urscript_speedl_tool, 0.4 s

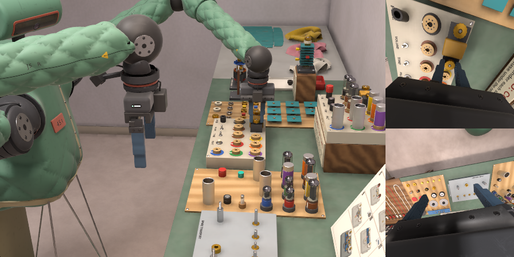R -103 446 879, 0 100 0, 7 0 100, 110. L 196 712 1590, 0 100 0, 100 0 -10, 25. Base. Camera 793, -1 42 91, 100 3 0

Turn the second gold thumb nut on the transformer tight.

speedl(in_tool([0.000, 0.000, 0.000, 0.00, 0.00, 0.00]), a=5) # right
rq_move(0) # right
speedl(in_tool([0.001, -0.001, -0.001, -0.01, -0.01, 0.28]), a=5) # left
rq_move(255) # left
set_base([0.000, 0.000, 0.000])
